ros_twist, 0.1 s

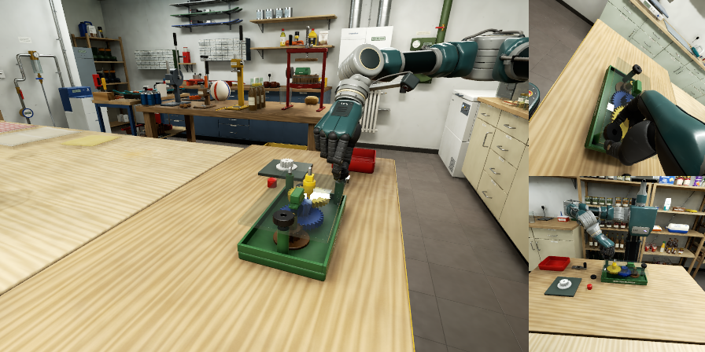R 439 -211 91, 0 0 -100, 21 98 0, 13, tips 16 27 124, 15 66 125, 6 45 63, -10 43 56, -22 42 51. Base. Camera 383 331 290, 35 -86 -37, -93 -38 -1

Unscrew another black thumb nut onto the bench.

twist: {linear: {x: 0.001, y: 0.000, z: 0.005}, angular: {x: 0.00, y: 0.00, z: 2.09}}
gripper: {position: 0.000}
thumb: {thumb_x: 0.000, thumb_y: 0.000, thumb_z: 0.000}
index: {index_x: 0.000, index_y: 0.000, index_z: 0.000}
middle: {middle_x: 0.000, middle_y: 0.000, middle_z: 0.000}
ring: {ring_x: 0.000, ring_y: 0.000, ring_z: 0.000}
little: {little_x: 0.000, little_y: 0.000, little_z: 0.000}
cmd_vel: {linear: {x: 0.000, y: 0.000}, angular: {z: 0.00}}
